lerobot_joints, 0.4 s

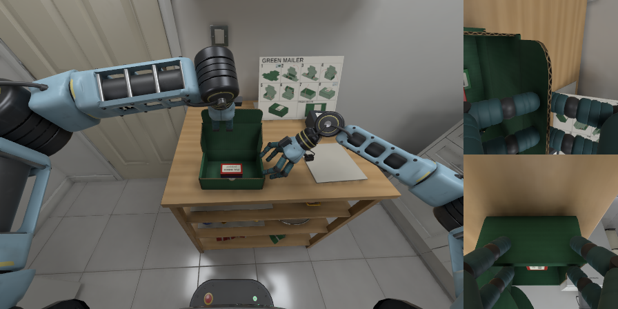R joints 64 56 -66 102 -73 70 38, 476 -127 75, 0 63 -78, -100 0 0, 60, tips 19 -38 131, 19 38 131, -19 38 131, -19 -38 131. L joints 106 23 -88 103 -115 88 80, 548 24 235, 68 1 -74, 74 0 68, 0, tips 19 7 108, 19 -8 107, -19 -8 107, -19 7 108. Torso joints 661. Base. Head 0 47. Camera 130 -1 501, 68 0 -73, 0 -100 0
{"right_j1.pos": 64.3, "right_j2.pos": 55.8, "right_j3.pos": -65.5, "right_j4.pos": 101.8, "right_j5.pos": -73.4, "right_j6.pos": 69.7, "right_j7.pos": 37.9, "right_grip.pos": 54, "right_thumb_x.pos": 18.6, "right_thumb_y.pos": -38.2, "right_thumb_z.pos": 131.2, "right_index_x.pos": 18.6, "right_index_y.pos": 38.0, "right_index_z.pos": 131.3, "right_middle_x.pos": -18.6, "right_middle_y.pos": 37.6, "right_middle_z.pos": 130.8, "right_ring_x.pos": -18.6, "right_ring_y.pos": -38.1, "right_ring_z.pos": 130.9, "left_j1.pos": 106.3, "left_j2.pos": 23.0, "left_j3.pos": -87.9, "left_j4.pos": 102.7, "left_j5.pos": -115.4, "left_j6.pos": 87.5, "left_j7.pos": 80.0, "left_grip.pos": 0, "left_thumb_x.pos": 18.6, "left_thumb_y.pos": 7.0, "left_thumb_z.pos": 108.4, "left_index_x.pos": 18.6, "left_index_y.pos": -8.4, "left_index_z.pos": 106.9, "left_middle_x.pos": -18.6, "left_middle_y.pos": -8.3, "left_middle_z.pos": 107.0, "left_ring_x.pos": -18.6, "left_ring_y.pos": 7.1, "left_ring_z.pos": 108.2, "t1.pos": 660.6, "forward.pos": 0.0, "left.pos": 0.0, "turn_left.pos": 0.0, "pan.pos": -0.1, "tilt.pos": 47.0}

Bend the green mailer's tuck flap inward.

{"right_j1.pos": 65.7, "right_j2.pos": 55.5, "right_j3.pos": -68.2, "right_j4.pos": 101.1, "right_j5.pos": -73.8, "right_j6.pos": 68.9, "right_j7.pos": 37.7, "right_grip.pos": 54, "right_thumb_x.pos": 18.6, "right_thumb_y.pos": -38.4, "right_thumb_z.pos": 131.2, "right_index_x.pos": 18.6, "right_index_y.pos": 38.3, "right_index_z.pos": 131.3, "right_middle_x.pos": -18.6, "right_middle_y.pos": 41.3, "right_middle_z.pos": 132.2, "right_ring_x.pos": -18.6, "right_ring_y.pos": -39.6, "right_ring_z.pos": 131.3, "left_j1.pos": 105.0, "left_j2.pos": 25.3, "left_j3.pos": -98.7, "left_j4.pos": 120.5, "left_j5.pos": -140.9, "left_j6.pos": 88.9, "left_j7.pos": 99.2, "left_grip.pos": 0, "left_thumb_x.pos": 18.6, "left_thumb_y.pos": 0.9, "left_thumb_z.pos": 103.6, "left_index_x.pos": 18.6, "left_index_y.pos": 0.4, "left_index_z.pos": 102.2, "left_middle_x.pos": -18.6, "left_middle_y.pos": -0.6, "left_middle_z.pos": 102.3, "left_ring_x.pos": -18.6, "left_ring_y.pos": -1.9, "left_ring_z.pos": 100.3, "t1.pos": 659.6, "forward.pos": 0.0, "left.pos": 0.0, "turn_left.pos": 0.0, "pan.pos": 0.0, "tilt.pos": 47.0}
